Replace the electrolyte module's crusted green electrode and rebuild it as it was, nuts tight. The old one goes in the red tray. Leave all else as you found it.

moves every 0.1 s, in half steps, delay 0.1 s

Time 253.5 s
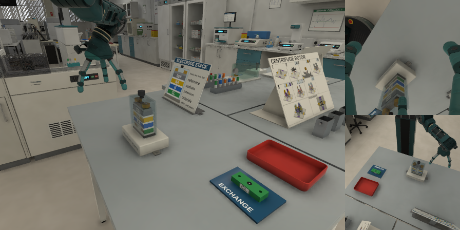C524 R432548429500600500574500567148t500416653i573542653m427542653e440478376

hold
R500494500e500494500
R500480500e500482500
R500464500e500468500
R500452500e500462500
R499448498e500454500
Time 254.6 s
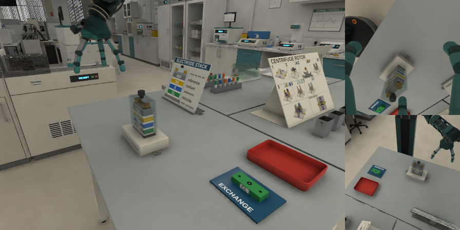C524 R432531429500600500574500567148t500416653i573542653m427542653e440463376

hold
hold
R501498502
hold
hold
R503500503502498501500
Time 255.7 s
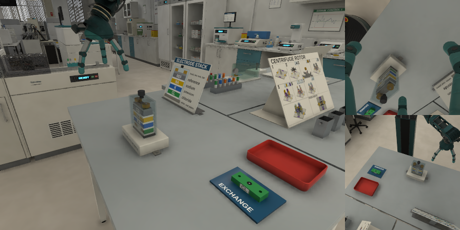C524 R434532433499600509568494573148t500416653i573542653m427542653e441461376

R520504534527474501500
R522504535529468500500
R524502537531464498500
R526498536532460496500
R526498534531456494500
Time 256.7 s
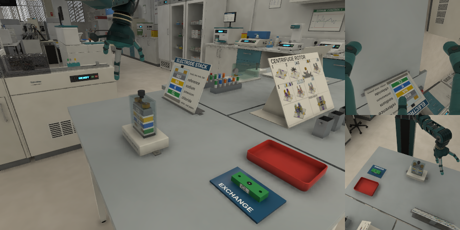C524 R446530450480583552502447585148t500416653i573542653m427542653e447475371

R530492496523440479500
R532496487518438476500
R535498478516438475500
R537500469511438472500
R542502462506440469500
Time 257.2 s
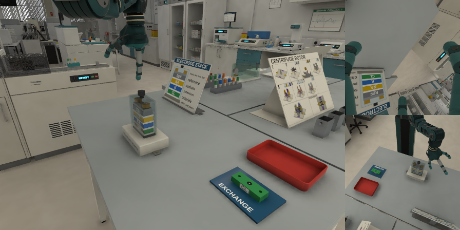C524 R455529447467579552448439560148t500416653i573542653m427542653e450484366

R544502457504442468500
R547504450500446469500
R548504448496448468500
R551504445491452467500
R551502443489454468500
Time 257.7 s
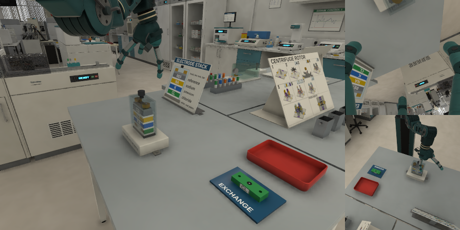C524 R467530435469588535412459523148t500416653i573542653m427542653e452492359

R551500443488458470500
R551500445486462471500
R548498446484468473500
R544496449483472476500
R541494454484476479500
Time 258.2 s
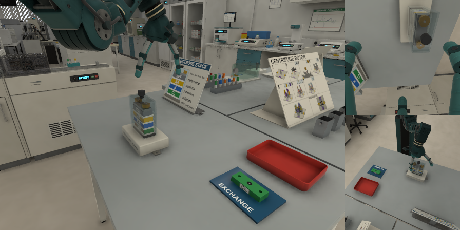C524 R481530419484598515401485494148t500416653i573542653m427542653e453499353

R537494459487478481500
R530494465488482485500
R523494471488486487500
R518496476491490490500
R512496484494494493500
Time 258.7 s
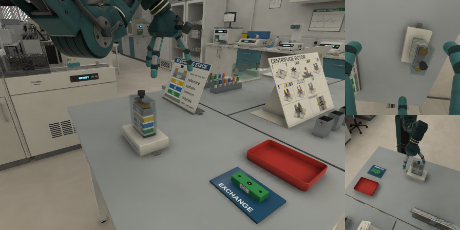C524 R489529410498600502402498478148t500416653i573542653m427542653e454502350

R506498492497498497500
hold
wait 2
B500500497
B499500490
B499500481
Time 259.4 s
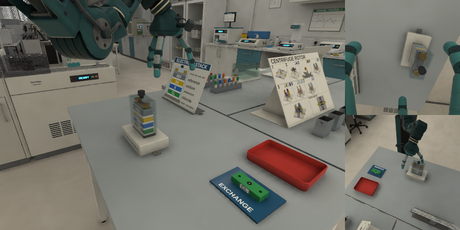C524 R491528408500600500403500477148t500416653i573542653m427542653e454502349

B499500472
R503500497 B498500464
B497500457
B497500449
B497500442
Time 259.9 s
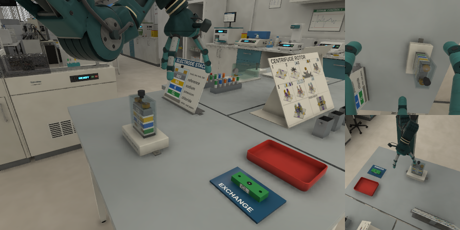C524 R504528399500600500401500487148t500416653i573542653m427542653e460502344

B497500436
R502500499 B496500431
B496500426
B495500422
R499498498 B495500419
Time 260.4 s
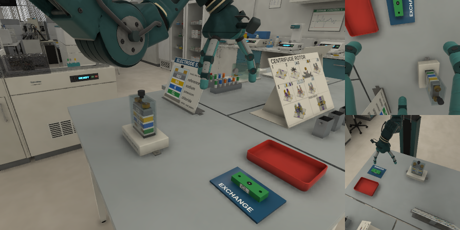C524 R528528374500600500401500511148t500416653i573542653m427542653e473502332

B495500416
B496500414
B495500413
B495500413
B495500414
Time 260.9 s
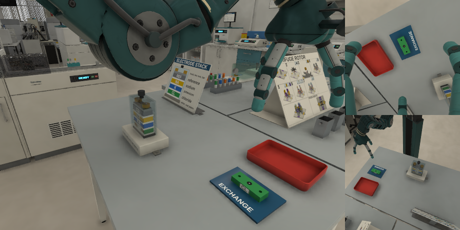C524 R549528336500600500408500540148t500416653i573542653m427542653e484502312

B495500416
B495500419
B496500423
B496500427
B496500433
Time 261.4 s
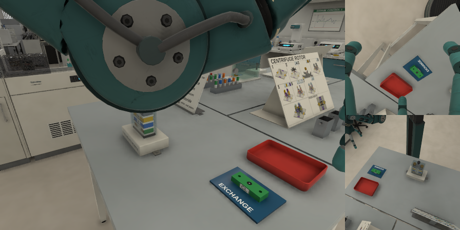C524 R557528293500600500424500566148t500416653i573542653m427542653e488502290

B496500438
B497500445
B497500452
R501500502 B498500460
B498500468
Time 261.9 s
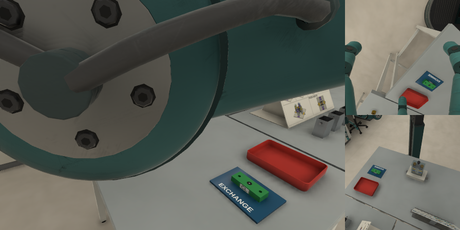C524 R556528262500600500440500580148t500416653i573542653m427542653e487502273

B498500477
R501500502 B499500485
R499500504 B499500493
B493500499
B480500501
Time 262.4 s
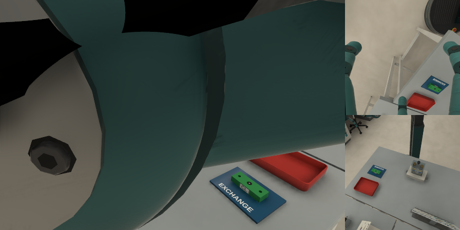C524 R553528251500600500447500585148t500416653i573542653m427542653e486502268

B465500500
B452500499
B444500499
B440500499
R498498501 B441500499
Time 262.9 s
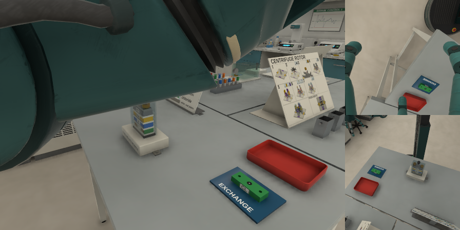C524 R537528261500600500447500585148t500416653i573542653m427542653e470502277

B446500499
B455500499
B468500499
B484500500
B496500504
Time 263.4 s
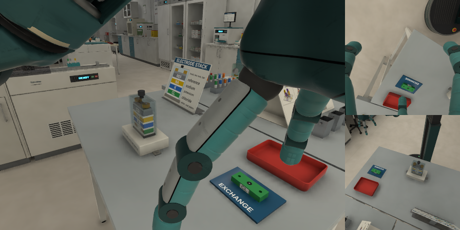C524 R514528274500600500447500585148t500416653i573542653m427542653e447502290

B501500512
B501500522
R502500501 B500500533
R496496507 B500500542
B500500550
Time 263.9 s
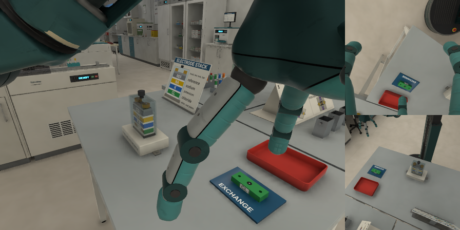C524 R516529281500600500443499582148t500416653i573542653m427542653e447502294

B500500557
R502502499 B500500564
B500500571
B500500576
B500500580
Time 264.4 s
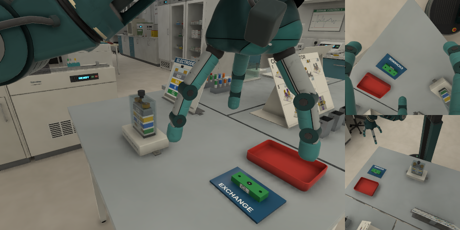C524 R516528313500600500426500568148t500416653i573542653m427542653e447502311

R497498503 B500500582
B500500584
B500500584
B501500584
B501500582
